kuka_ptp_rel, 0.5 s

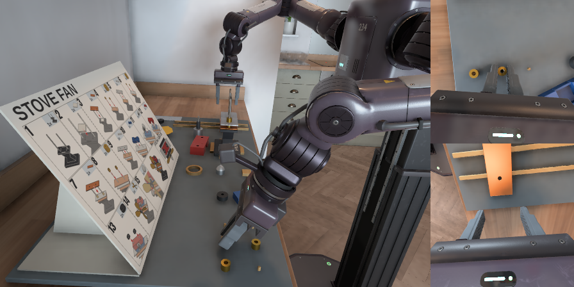R joints 125 52 -133 110 -70 14 -127, 456 -279 94, 0 0 -100, 100 -1 0, 62. L joints 110 93 -125 113 -49 -11 -84, 467 409 34, 45 -7 -89, -16 -99 0, 14. Torso joints 776. Base. Camera 499 789 381, 0 -91 -40, -100 -2 5

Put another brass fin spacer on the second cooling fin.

R: PTP_REL {A1 -0.03, A2 -0.01, A3 -0.02, A4 -0.07, A5 0.02, A6 0.01, A7 -0.05}
L: PTP_REL {A1 3.01, A2 -0.36, A3 6.43, A4 5.74, A5 -9.84, A6 0.05, A7 7.35}
L: GRIP(0.0)
